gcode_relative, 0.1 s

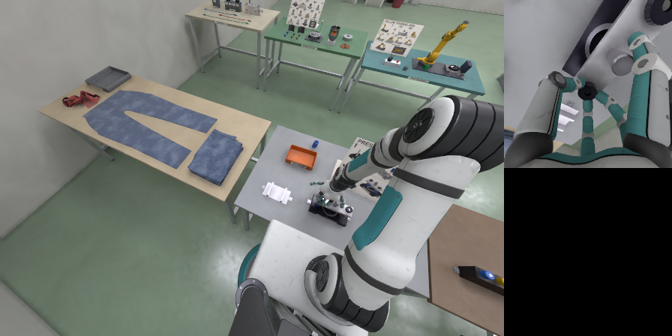R 443 12 963, 0 0 -100, -95 32 0, 25, tips 0 -21 146, 89 -29 145, 12 17 146, -12 17 146, -89 -29 145. Base. Camera 4 216 1790, 46 22 -86, 42 -91 0

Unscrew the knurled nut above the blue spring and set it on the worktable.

G91 G1 X0.6 Y0.4 Z-0.6 A0.0 B0.0 C0.6 S25.9
